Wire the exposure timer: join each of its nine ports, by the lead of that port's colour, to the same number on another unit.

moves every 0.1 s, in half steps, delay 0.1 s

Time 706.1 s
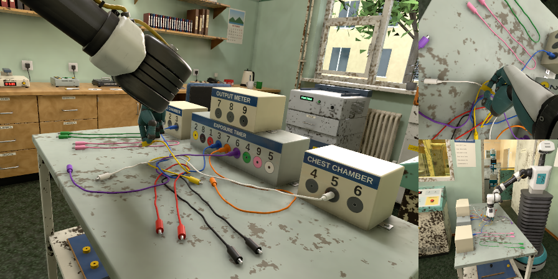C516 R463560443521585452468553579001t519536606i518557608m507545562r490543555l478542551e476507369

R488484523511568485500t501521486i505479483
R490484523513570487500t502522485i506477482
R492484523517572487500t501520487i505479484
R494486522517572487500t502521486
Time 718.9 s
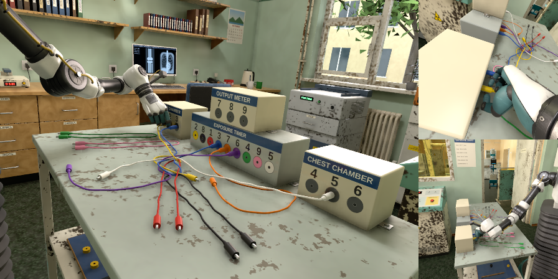C516 R463566525528592526554507416011t516528607i517565608m507544565r489542558l477541552e395520464

Ri500499500m500500506r500500502l501499505
Rt500501500r500500502l501499504
hold
hold
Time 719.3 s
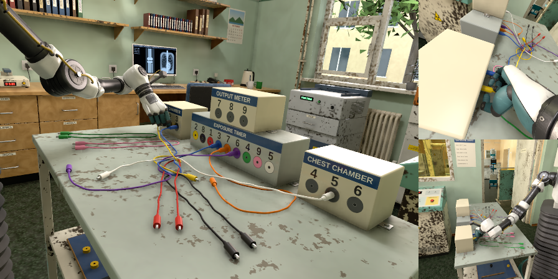C516 R463566525528592526554507416011t517528607i517566608m507543573r490541563l478539558e395520464

R498494498r500500502l500500501
R498492498m500500501
R494482496
R487464489r500499501
R477452486499490506500l501500500
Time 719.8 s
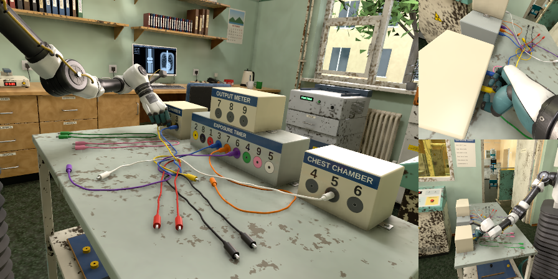C516 R463565525528592526554507416010t517529607i517566608m507543574r490541565l478539559e395520464

R465454489499470514500
R456468494500450522500
R454484500500438526500
R459492507502432524500
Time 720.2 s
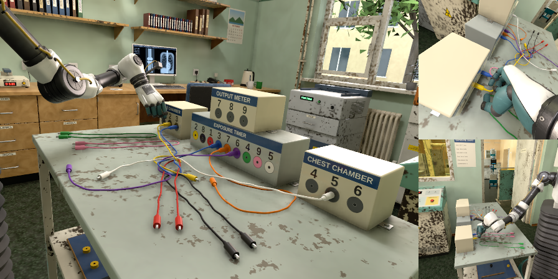C516 R456558523516594530568512427010t517529607i517566608m507543574r490540566l479539559e397525456

R465498513504430522500
R469498513508428521500
R469494511510428519500
R465490507511428517500
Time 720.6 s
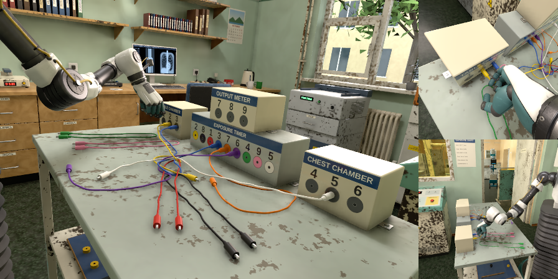C516 R448557526485594532591526466010t517529607i517566608m507543574r490540566l479539559e403526445

R460486499511428517500
R453486490511430515500
R447488483509430511500
R440494477509430509500
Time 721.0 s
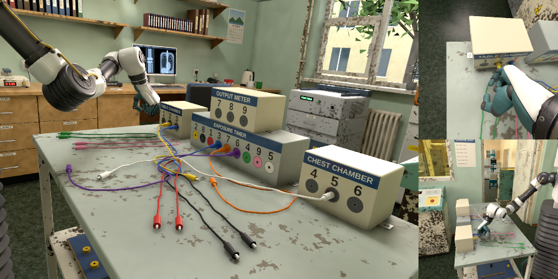C516 R439556526461589525592537515010t517529607i517566608m507543574r490540566l479539559e414522433

R432502472512430505500
R425510463514430503500
R415518457516428501500
R410524446518428500500
